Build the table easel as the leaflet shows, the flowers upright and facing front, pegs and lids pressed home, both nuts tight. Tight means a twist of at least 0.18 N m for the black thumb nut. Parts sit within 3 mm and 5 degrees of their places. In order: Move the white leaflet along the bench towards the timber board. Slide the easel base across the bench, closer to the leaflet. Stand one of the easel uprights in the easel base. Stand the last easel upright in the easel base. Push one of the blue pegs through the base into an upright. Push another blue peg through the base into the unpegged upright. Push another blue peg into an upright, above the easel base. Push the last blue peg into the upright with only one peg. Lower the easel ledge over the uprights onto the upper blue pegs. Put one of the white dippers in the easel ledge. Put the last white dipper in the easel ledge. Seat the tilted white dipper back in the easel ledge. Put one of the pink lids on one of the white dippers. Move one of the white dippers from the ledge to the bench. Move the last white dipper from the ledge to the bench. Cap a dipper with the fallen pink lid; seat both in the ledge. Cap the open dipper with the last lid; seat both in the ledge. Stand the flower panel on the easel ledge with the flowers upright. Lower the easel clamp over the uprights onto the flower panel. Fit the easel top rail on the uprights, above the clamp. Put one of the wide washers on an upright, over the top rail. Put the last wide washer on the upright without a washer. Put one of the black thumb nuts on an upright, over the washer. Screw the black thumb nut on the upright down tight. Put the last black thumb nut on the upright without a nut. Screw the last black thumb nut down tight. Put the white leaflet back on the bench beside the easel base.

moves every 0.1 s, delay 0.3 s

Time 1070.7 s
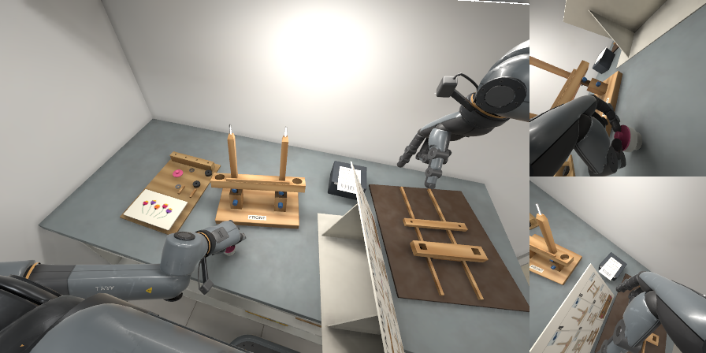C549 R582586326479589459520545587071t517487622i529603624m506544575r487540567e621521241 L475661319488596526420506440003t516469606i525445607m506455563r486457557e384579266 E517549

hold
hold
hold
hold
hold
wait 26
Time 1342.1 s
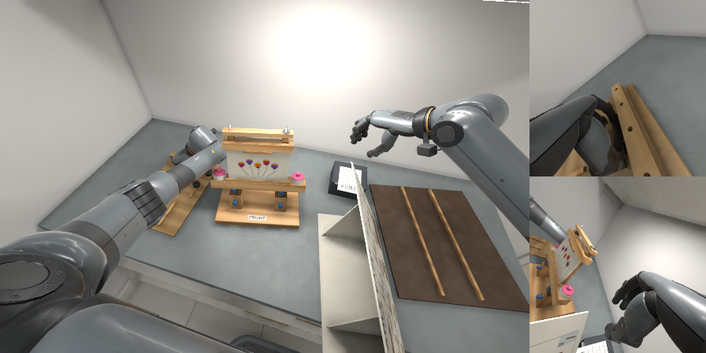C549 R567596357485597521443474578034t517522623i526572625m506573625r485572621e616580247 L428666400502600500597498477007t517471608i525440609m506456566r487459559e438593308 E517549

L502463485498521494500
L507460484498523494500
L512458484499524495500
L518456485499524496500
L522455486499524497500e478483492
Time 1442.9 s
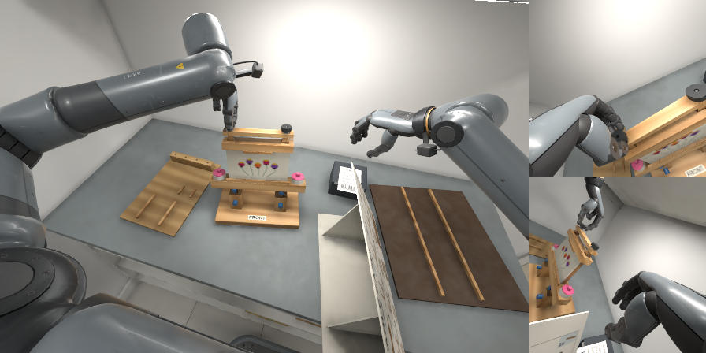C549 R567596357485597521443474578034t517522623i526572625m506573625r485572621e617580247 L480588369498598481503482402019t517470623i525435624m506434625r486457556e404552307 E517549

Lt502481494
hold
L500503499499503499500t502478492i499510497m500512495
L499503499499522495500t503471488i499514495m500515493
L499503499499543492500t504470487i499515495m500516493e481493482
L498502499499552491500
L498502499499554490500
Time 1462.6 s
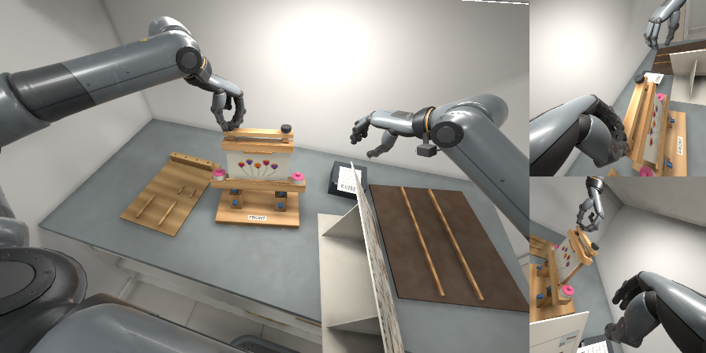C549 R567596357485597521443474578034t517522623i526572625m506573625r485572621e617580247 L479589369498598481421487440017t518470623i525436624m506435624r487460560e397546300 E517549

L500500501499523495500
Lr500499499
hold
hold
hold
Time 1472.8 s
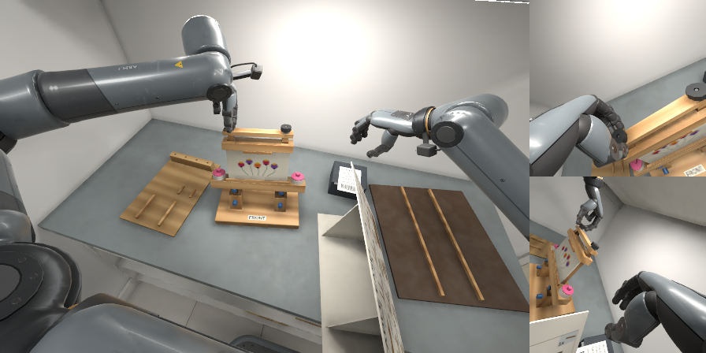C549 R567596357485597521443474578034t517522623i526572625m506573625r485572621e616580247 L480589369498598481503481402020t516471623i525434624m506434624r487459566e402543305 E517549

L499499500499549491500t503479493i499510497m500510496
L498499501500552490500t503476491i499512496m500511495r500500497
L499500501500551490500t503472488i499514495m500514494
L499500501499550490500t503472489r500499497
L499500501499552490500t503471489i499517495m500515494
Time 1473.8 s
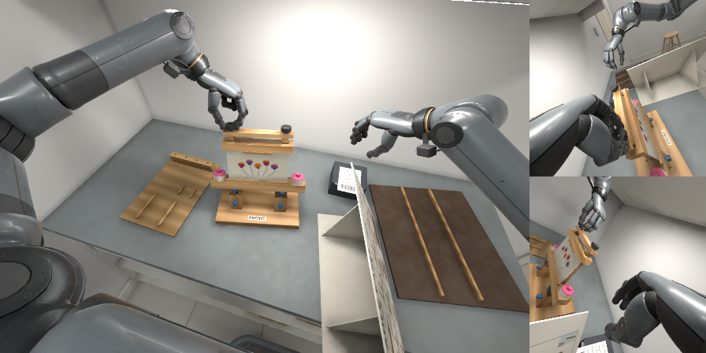C549 R567596357485597521443474578034t517522623i526572625m506573625r485572621e617580247 L479590370498598481400497493017t518469623i525433625m506436624r487458558e403549306 E517549

hold
hold
L500500500t502477492i499514496m500512496
Lt501491498i500505499m500505499
Lt500501500i500499500m500499500
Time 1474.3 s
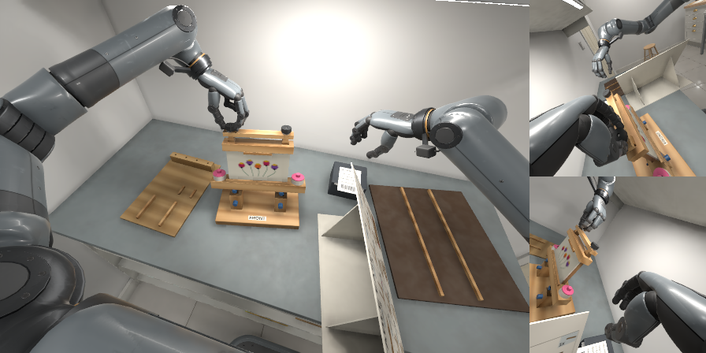C549 R567596357485597521443474578034t517522623i526572625m506573625r485572621e617580247 L479590369499598481400500505017t517469623i525433625m506436624r486457556e407551310 E517549

L500500500501495501500t500501500i500499500
L500500500501477505500t500501500i500498500m500498500
L500500499500458508500t500501500i500498500m500498500
L500499498501450509500t500505500i500495500m500495500r500500501
L500498498501449509500t500507500i501494500m500494500r500501505
L502499499501449509500m500496500
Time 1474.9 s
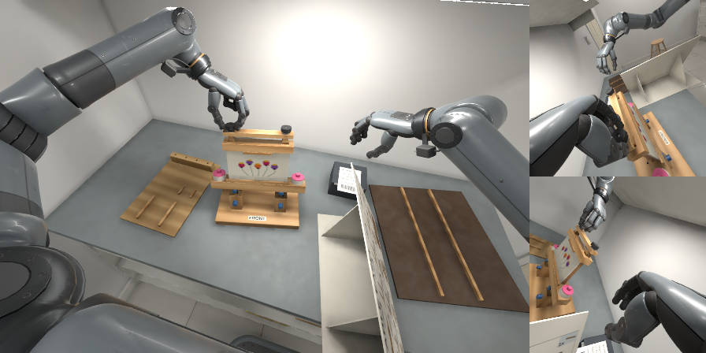C549 R567597357485597521443474578034t517522623i526572625m506573625r485572621e616580247 L479590370498598481401496490023t517472623i525431625m506434625r486457556e404549307 E517549

L502500500501449509500t500497500i500503500m500502500r500502509e501489499
L502500500501449509500t500494500i499510500m500509500
L502499500501449509500i499513500m500508500
L501499500501464506500t500496500i499506500m500506500
L500499500501485503500t500501500m500501500
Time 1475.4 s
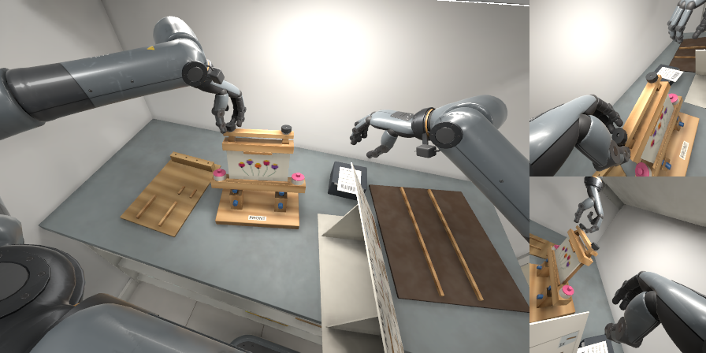C549 R567596357485597521443474578034t517522623i526572625m506573625r485572621e617580247 L479590369498598480453482414033t517477624i526426625m506429625r487459562e398541300 E517549

L500500500t502490497i500505498m500505498r500500499
L500500499500502500500t503478493i499511496m500510495r500500497
L499500500500519497500t504468487i499516494m500515492
L499500500499540493500t504470488m500514493r500500497
L499499500499550491500i499517494m500514494r500500497
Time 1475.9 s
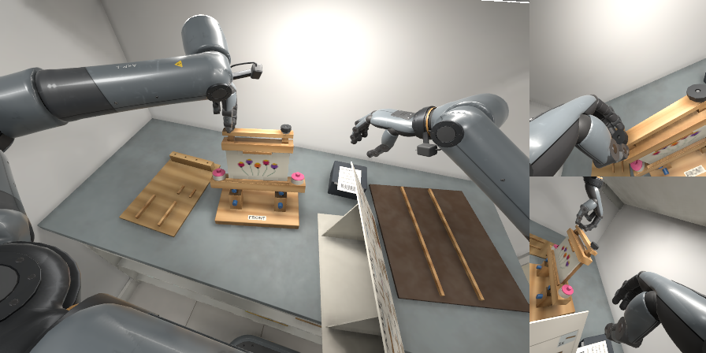C549 R567596357485597521443474578034t517522623i526572625m506573625r485572621e617580247 L480589369499598481504481402021t516473624i525435625m506436625r487460567e402542305 E517549

L498499500500551490500r500500497
L498499501499551490500r500500497
L498500502499551490500r500500497
L499500501499551490500
L499500500499552490500t503473489m500513494r500499498
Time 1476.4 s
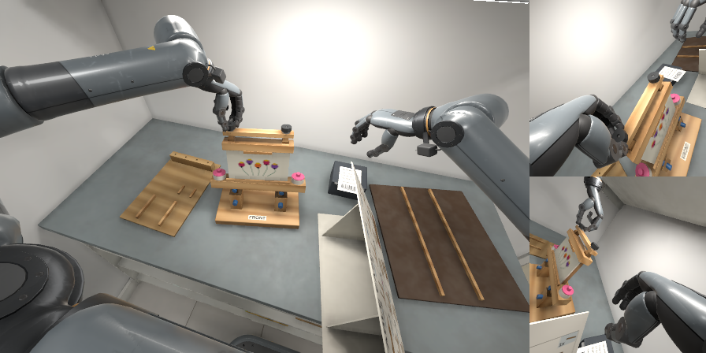C549 R567596357485597521443474578034t517522623i526572625m506573625r485572621e617580247 L479589369498598481439484423017t517470623i525435625m506438624r487460562e397541300 E517549

L499500500499540492500t501486496i499508498m500506498r500500499e524513522
L499500500499518496500t500501500i500501500m500501500r500500501
L499499499500504500500i500499500m500499500
Lt500501500i500499500m500499500
L499500499500486503500t500501500i500498500m500498500
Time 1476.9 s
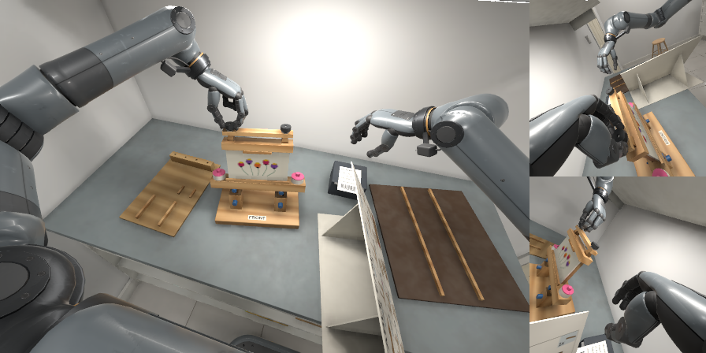C549 R567596357485597521443474578034t517522623i526572625m506573625r485572621e617580247 L479589369499598481400499501018t517470623i525435625m506437624r487459558e406549308 E517549

L500500500500464507500t500503500i500498500m500497500
L500499499501451509500t500507500i501494499m500493499r500501503
L500499498501448509500t500506500m500493499r500501505
L501499498501449508500i500496499m500496500r500500505
L503499499501450509500i500500501r500500504
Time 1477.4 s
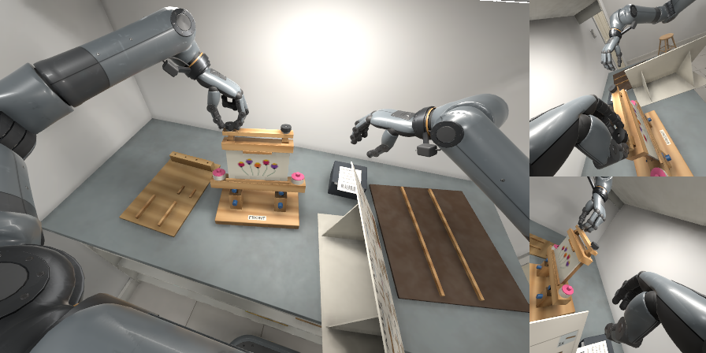C549 R567596357485597521443474578034t517522623i526572625m506573625r485572621e616580247 L479589369498598481402494480024t517473623i526431625m506433625r487459560e403547305 E517549

L503500500501449509500t500495501i500505501m500505501
L503500500502448509500t500489501i499511500m500510500e513500514
L502500499502458508500t500498500i500503499m500501499
L501499499501478504500t501488497i499507498m500506498r500499499
Lt502479493i499511497m500510496r500500497
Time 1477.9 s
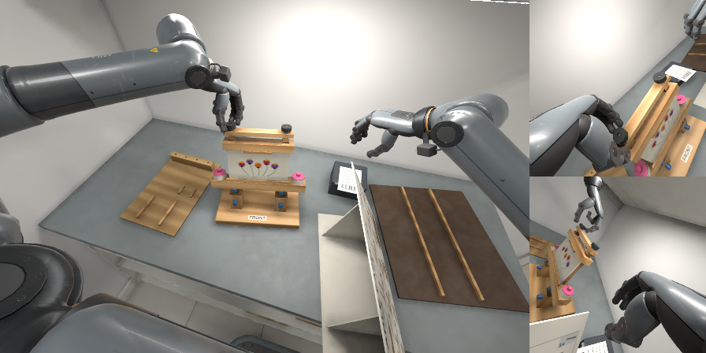C549 R567596357485597521443474578034t517522623i526572625m506573625r485572621e617580247 L479589369498598480464481409033t517478623i526427625m506428625r487460566e398541301 E517549

Lt503470488i499516495m500515494
L499499500500510499500m500513495r500500497
L499500500499532495500t504472489i499516495m500513495r500500497
L499499500499547492500r500500497
L498499500499552490500r500500497
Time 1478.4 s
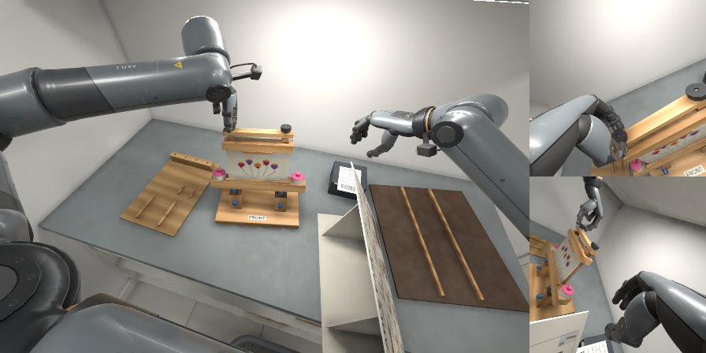C549 R567596357485597521443474578034t517522623i526572625m506573625r485572621e617580247 L480589369499598481503481402018t516469623i525434624m506436624r487460564e402541305 E517549

L498500501499551490500r500500497
L499500502500550490500
L499500501499550490500
L499500500499551490500i499517495r500499499e521516523
L499500500499548491500
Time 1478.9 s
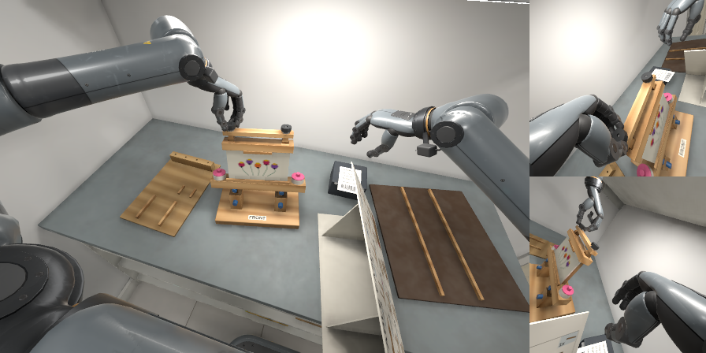C549 R567596357485597521443474578034t517522623i526572625m506573625r485572621e617580247 L479589369498598481430485430017t517469623i525434624m506436624r487460559e398541300 E517549

L500500500499530494500
Lr500499499
hold
hold
Lt503477491i499515495m500511495r500499499
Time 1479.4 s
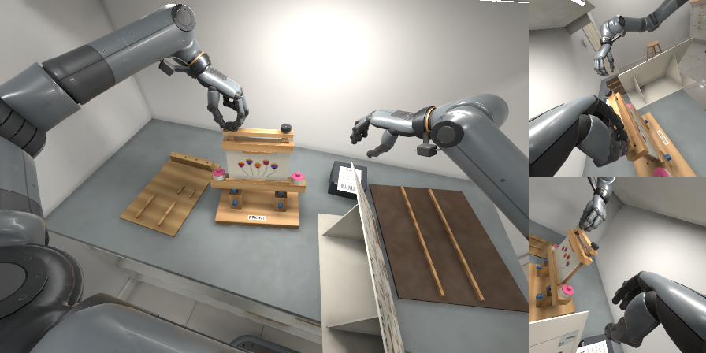C549 R567596357485597521443474578034t517522623i526572625m506573625r485572621e616580247 L479589369499598481400500504017t517469623i525434625m506436624r487459558e407549309 E517549

Lt502482494i499513497m500509497
Lt501487496i499509498m500506498
Lt500496499i500503499m500502499
Lt500500499i500499500m500499500r500501501
Lt500501500i500499500
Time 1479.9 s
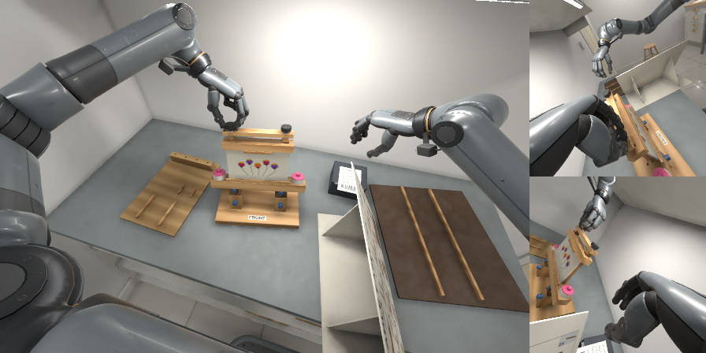C549 R567596357485597521443474578034t517522623i526572625m506573625r485572621e617580247 L479589370499598481400500505018t517469623i525434625m506436624r486457556e407549309 E517549

L499500500500494501500t500501500i500498500m500498500
L500500500501475505500t500502500i500498500m500498500
L500500499501456509500t500506500i501494500m500494500r500500502
L500499498501449509500m500495500r500501505
L501498498501449509500i500497499r500502506
L502499499501450509500t500502501i500501500r500501506
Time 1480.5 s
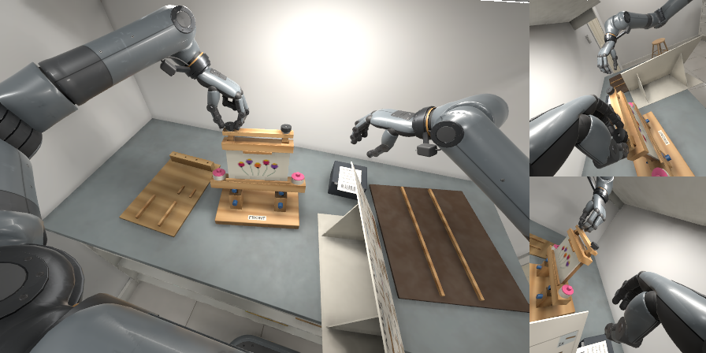C549 R567596357485597521443474578034t517522623i526572625m506573625r485572621e616580247 L479589370498598481401496488024t517472623i526431625m506433624r487458557e404547306 E517549

L503500499501450509500t500498501i500503500m500502501r500500505e500492499
L503500500501448509500t500492500i499508500m500507500
L502499500502450509500t500495500i499511500m500510500r500500502
L501499500502467506500t500495500i500505500m500506500
L501500500501487503500t500499500i500499500m500505500
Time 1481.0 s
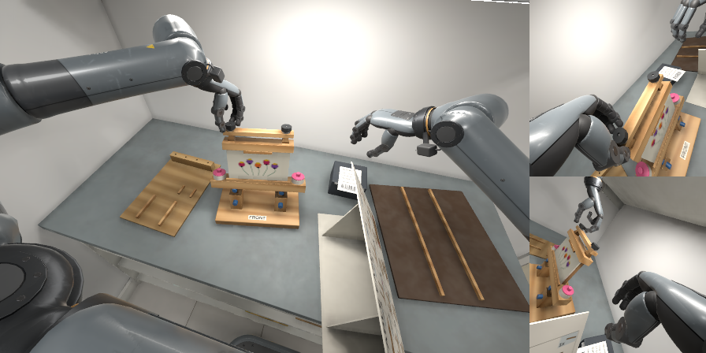C549 R567596357485597521443474578034t517522623i526572625m506573625r485572621e617580247 L479589369498598480455481413033t517478624i526427625m506428624r487460565e398540300 E517549

Lt502489497i500504498m500503498r500500499
L499500499499503500500t503478492i499511496m500509495r500500497
L499500499499521496500t504476491i499513496m500510495
L499500500499541492500t503480493i499512497m500509496r500500497
L499500500500550491500t503478493i499514497m500510496r500500497e487492484
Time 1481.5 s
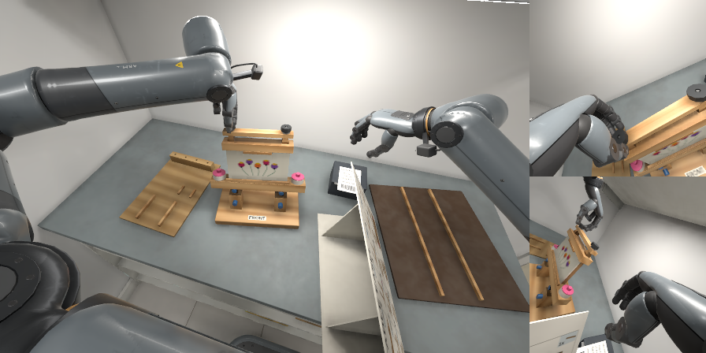C549 R567596357485597521443474578034t517522623i526572625m506573625r485572621e617580247 L480589369499598482504482402020t516472624i525434625m506436625r487460566e403541305 E517549

L499500500500549491500t503475490i499516495m500512495r500500497
L499500501499549491500t503472488i499518494m500514494r500500497
L499500502499549491500t503471488m500513494r500500497
L499500501499550491500
L499500500499551490500r500499498
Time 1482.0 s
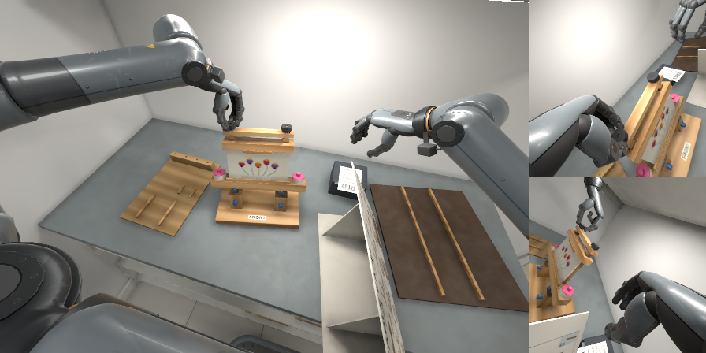C549 R567595357485597521443474578034t517522623i526572625m506573625r485572621e617579248 L479589369498598481438484423017t517470623i525434625m506437624r487460562e398539299 E517549

L499500499499541492500t502485496i499509498m500507498r500500499
L499500499499520496500t501500500i500501500m500501500r500500501
Lt500501500i500499500m500499500
Lt500501500i500499500m500499500
L499500499500487503500t500501499i500498499m500498499
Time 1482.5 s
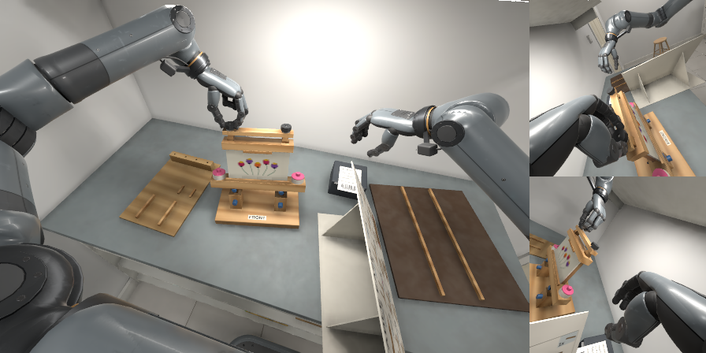C549 R567595357485597521443474578034t517522623i526572625m506573625r485572621e617579247 L479589369499598482400499500017t516470623i525434625m506437624r487459558e406547308 E517549

L500500500500466507500t500502500i500498500m500498500
L500500499500453509500t500507500i501494500m500493500r500500503
L500499498501450509500m500493500r500500505
L501498498501451509500i500497500r500500505
L503499499501452508500i500501500m500499500r500500504e495489493
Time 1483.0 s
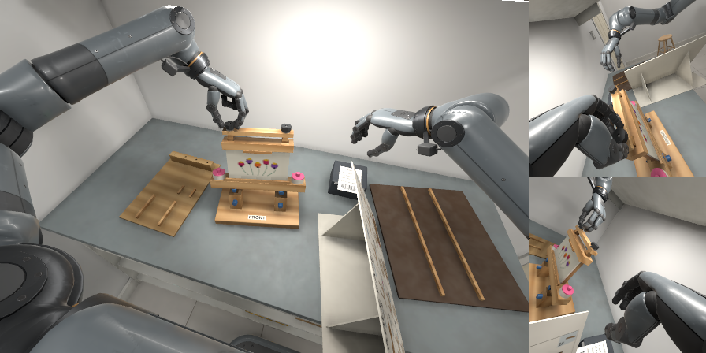C549 R567595357485597521443474578034t517522623i526572625m506573625r485572621e617579247 L479589369498598481402494481024t517473623i526431625m506434624r487459559e403545305 E517549

L503500500501451509500t500496501i500504500m500503501r500500503
L502500500501449509500t500490501i499510500m500509501
L502500500502453509500t500499500i500502500m500501500
L501499500501471506500t501491498i500506499m500505498r500500499
Lt502482494i499510497m500508496r500500497
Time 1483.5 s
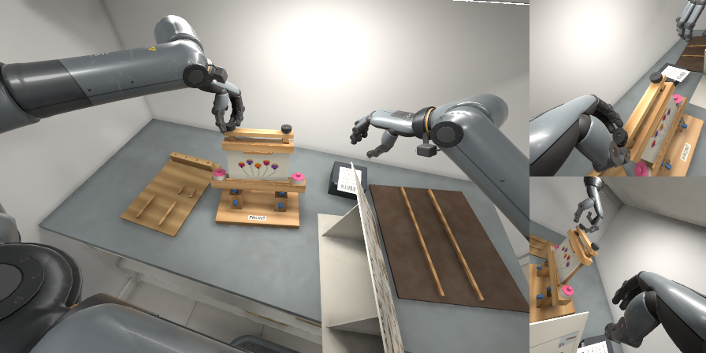C549 R567596357485597521443474578034t517522623i526572625m506573625r485572621e617580247 L479590369498598480459481411033t517478623i526428625m506428625r487460566e398539300 E517549

Lt503469488i499517495m500516494
L499500500500505499500i499517495r500500497
L499500500500525495500t503475491i499515495m500511496r500500497e490493488
L499500500499544492500t503481494i499512496m500508497r500500497
L498500500499550491500t503479493r500500497
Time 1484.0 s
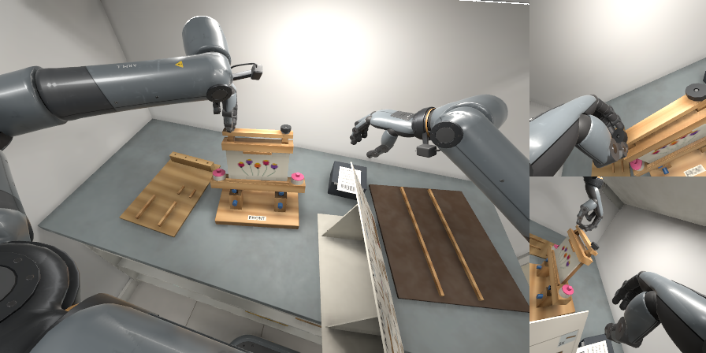C549 R567596357485597521443474578034t517522623i526572625m506573625r485572621e616580247 L480589369498598481503481402019t516470623i525434625m506435623r487460564e402541305 E517549

L498501501500549491500t504474490i499515495m500511496r500500497
L498501501500549490500t504471488i499516494m500512495
L499501501499549490500i499517495r500499498
L499501501499551491500t504472489r500499498
L499501501499552490500
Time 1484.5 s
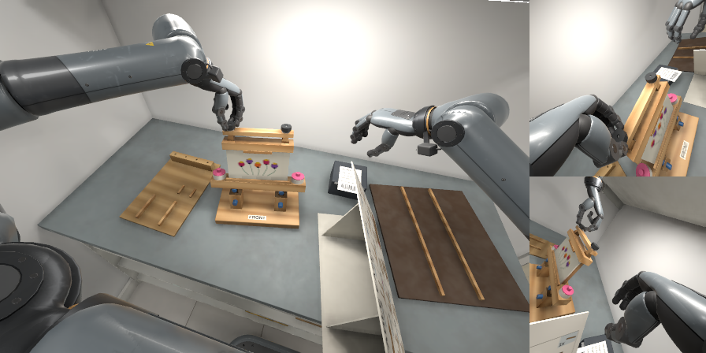C549 R567595357485597521443474578034t517522623i526572625m506573625r485572621e617579248 L479589369498598481436484425018t517470623i525434624m506436623r487460560e398539300 E517549

L500501500499538492500
L500501499499517496500t503473489i499518494r500499499
hold
hold
hold
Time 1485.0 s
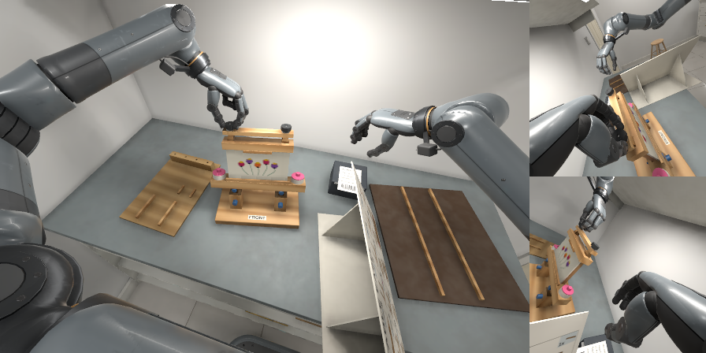C549 R567595357485597521443474578034t517522623i526572625m506573625r485572621e617579247 L479589370499598481400499501018t517469623i525434625m506436623r487459557e406547308 E517549

hold
L500501500500500501500t503475491i499516495m500511496
L500501500t501489497i499507498m500505498
L500501500500499500500t500501500i500499500m500499500
L500501500500496500500
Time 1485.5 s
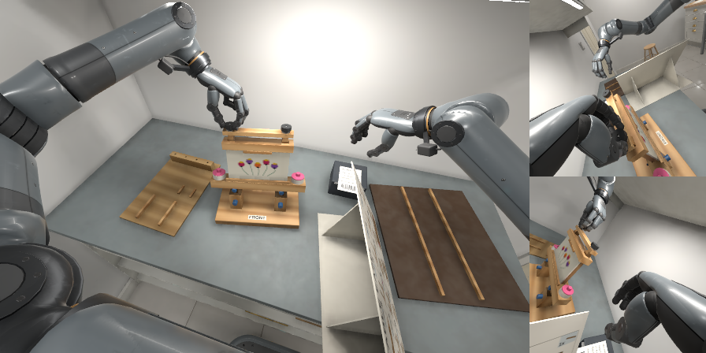C549 R567595357485597521443474578034t517522623i526572625m506573625r485572621e617579247 L479589369499598481400500505018t517469623i525434625m506436624r486458556e407548309 E517549

L499501500500483503500t500501500i500498500m500498500e488491490
L500500499500469506500t500501500i500498500m500498500
L500499499501463507500t500503500i500496500m500497500
L500499498501462507500t500502501i500501500m500501501r500502510
L501499499501462507500t500495499i500505499m500502500
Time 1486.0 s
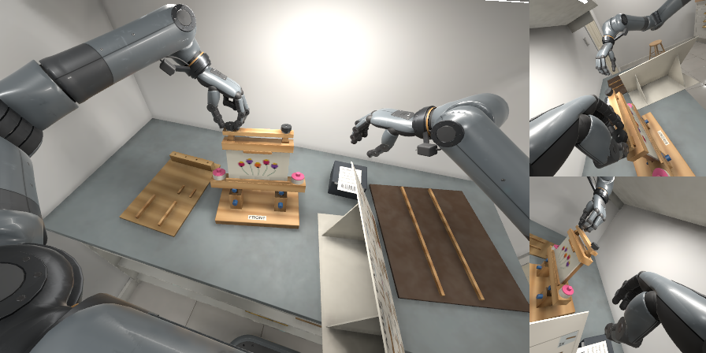C549 R567596357485597521443474578034t517522623i526572625m506573625r485572621e617580247 L479590370499598481400497493022t517472623i525432625m506434624r486458556e405547307 E517549

L502499500501464506500t502482495i499512497m500508497r500501506
L501500500501477503500t503471490i499516496m500512495r500499498
L500500500500492501500t504471489i499515496m500512495r500500497
Li499516496r500500497
L500500501500503500500t505472489i499517495m500513496r500500497
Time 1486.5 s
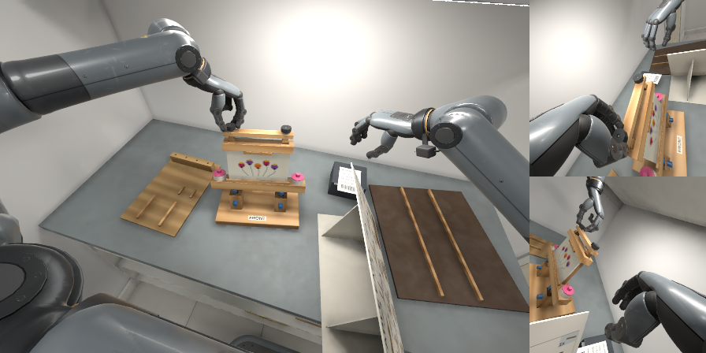C549 R567596357485597521443474578034t517522623i526572625m506573625r485572621e616580247 L479590369498598481429485431020t517470623i525433624m506434624r487460565e397540300 E517549

L500500501500516497500m500513495
L499500501499531494500t505472488m500512495r500500497e505505506
L499501501499538493500
L500501500500539493500
L500501500500540493500r500499498
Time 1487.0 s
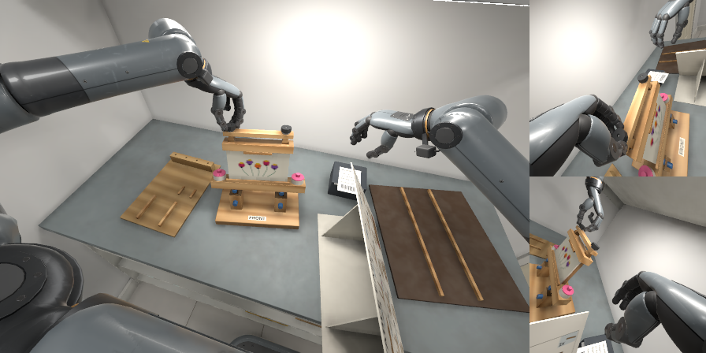C549 R567596357485597521443474578034t517522623i526572625m506573625r485572621e616580247 L479590369498598481427486433017t516469623i525433625m506436624r487459560e397540300 E517549

L500501500499537493500
L500501500499523496500
hold
hold
hold
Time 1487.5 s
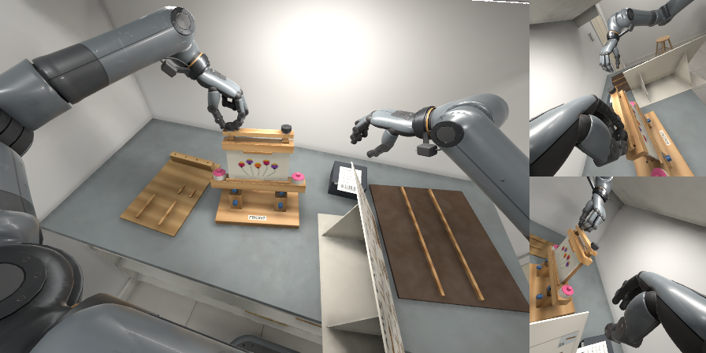C549 R567596357485597521443474578034t517522623i526572625m506573625r485572621e617580247 L479589369499598481400499498017t517468623i525433625m506436624r487458557e406547308 E517549

hold
hold
Lt502479492i499513496m500508497r500499500
Lt501493498i500505499m500503499
Lt500501500i500499500m500499500r500501500
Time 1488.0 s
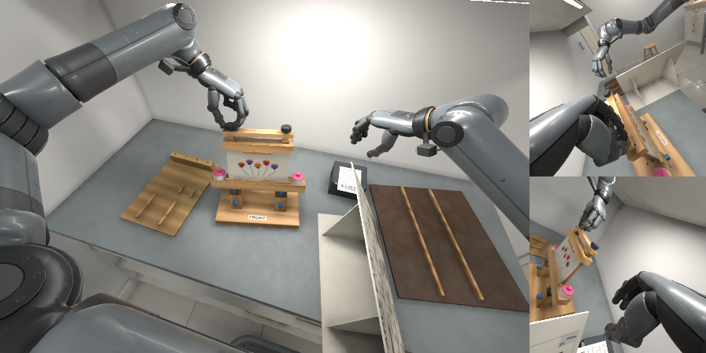C549 R567596357485597521443474578034t517522623i526572625m506573625r485572621e617580247 L479589370499598481400500505017t517468623i525433625m506436623r487458557e407548310 E517549

L500500499500495501500t500501500i500499500m500499500r500501500
L500500500501477505500t500501500i500498500m500498500e485487487
L500500500501458508500t500501500i500498500m500498500
L500499498501450509500t500506500i501495500m500494500r500500502
L501498497501450508500t500508500r500501505
L502498499502452508500r500501505
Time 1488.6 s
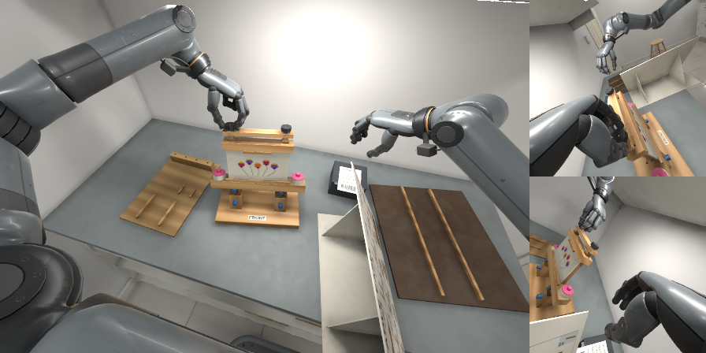C549 R567596357485597521443474578034t517522623i526572625m506573625r485572621e617580247 L479590369498598481401496490022t517471623i526431625m506434624r487459557e404545307 E517549

L502500500501452509500t500503501i500501500m500499501r500501506
L502500500501450509500r500500505
L502499500501449509500t500499500r500500505e515500516
L501499500502461507500t500493500i499507500m500505500
L501499500501482504500t500489500m500511500r500500501
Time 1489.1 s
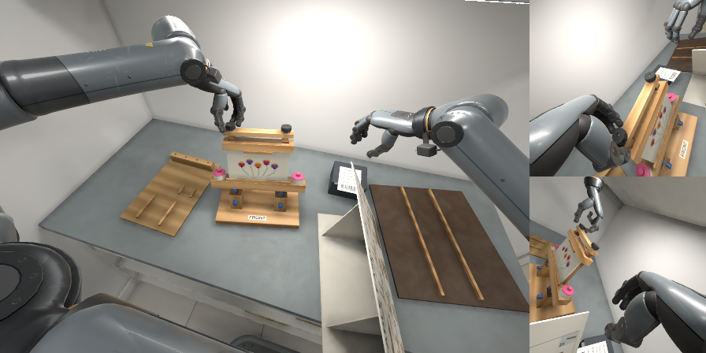C549 R567596357485597521443474578034t517522623i526572625m506573625r485572621e617580247 L479590369498598480450482415035t517479623i526426625m506428624r487460562e398538300 E517549

L500500500500496501500t500493500i499507500m500505500
L499500500t500496500i500502500m500506500
Lt501493498i500505499m500504498
Lt502481494i499511497m500510496r500500497
Lt503470488i499517494m500514493
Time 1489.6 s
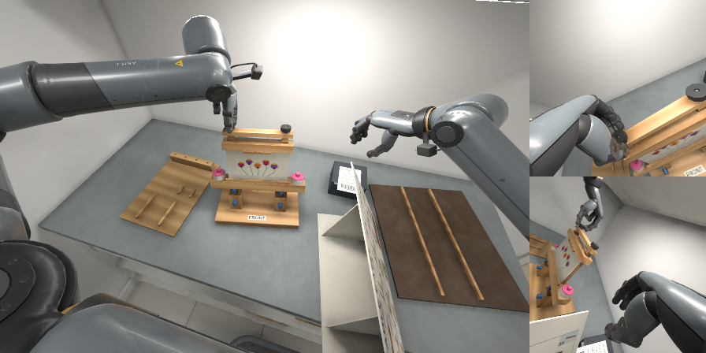C549 R567596357485597521443474578034t517522623i526572625m506573625r485572621e616580247 L480589369499598481504481402022t517472624i525433625m506435625r487460567e402539305 E517549

Lt503469487i499517494m500514493r500500497
Lt504469487i498519494m500516493r500500497
Lr500500497
Lr500500497
Lt504471489i499518494m500515494r500500497
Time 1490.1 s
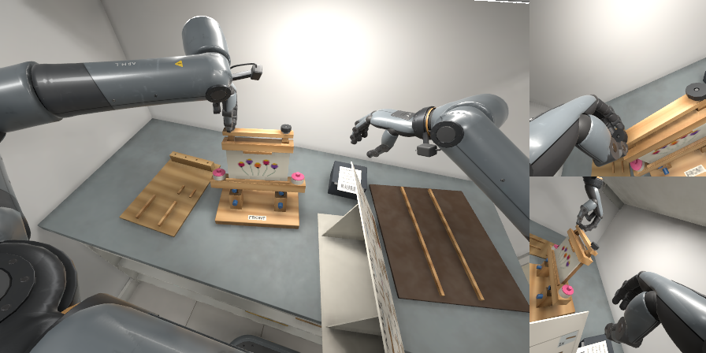C549 R567596357485597521443474578034t517522623i526572625m506573625r485572621e617580247 L480589369499598481503481402017t516470623i525435625m506436624r487460563e402539305 E517549

L500500500500509499500t504473490i499516495m500513495
L499500500500522496500t504476491i499515495m500512495r500499497
L499500500499530494500t503478492i499514495m500510495
L499500500499533494500t502480493i499513496m500509496
L499500500500533494500t501481494r500499499
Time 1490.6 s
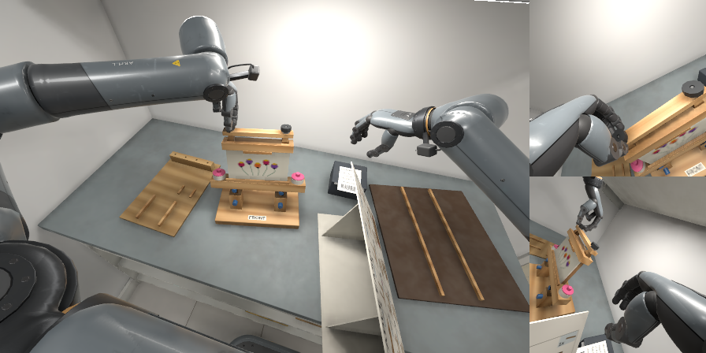C549 R567596357485597521443474578034t517522623i526572625m506573625r485572621e616580247 L479589369498598481493481402018t517470624i525435625m506437625r487460559e402539304 E517549

L499500500500533494500t500478492i499515495m500510496
L500499500500524495500t500476491i499516495r500499499
L500499500500511497500t500475491m500511496
Lt500474490i499517494m500511495
hold
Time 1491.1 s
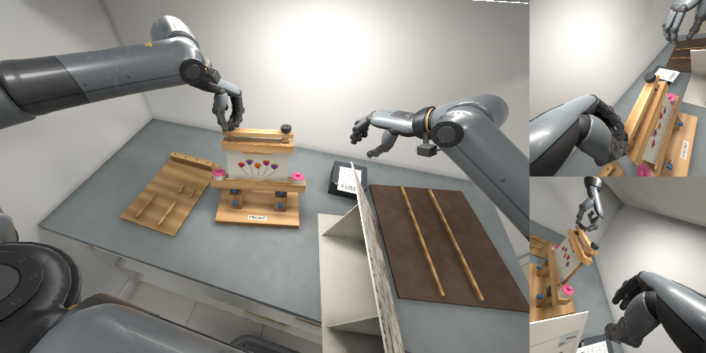C549 R567596357485597521443474578034t517522623i526572625m506573625r485572621e617580247 L479589369498598481437484424018t519470623i525434625m506437624r487458557e397538299 E517549

L500500500
L500500500500503500500
L500499500500508499500
L500500500500511498500
L499500500500512498500
L499499500500509498500
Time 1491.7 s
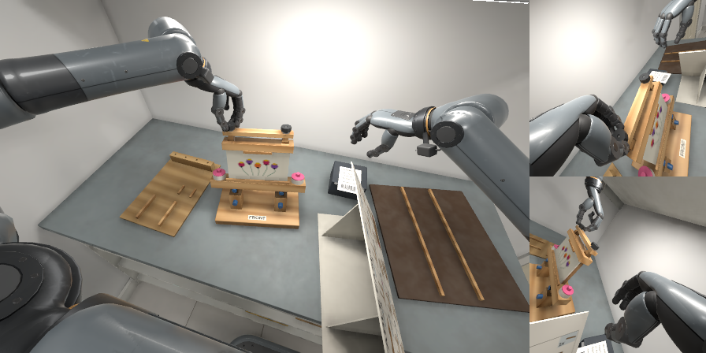C549 R567596357485597521443474578034t517522623i526572625m506573625r485572621e617580247 L479589369499598481432485428017t519470623i525434625m506438624r486458556e397538299 E517549

Lt498474490
hold
hold
L500500500500505500500
L500500500500510499500
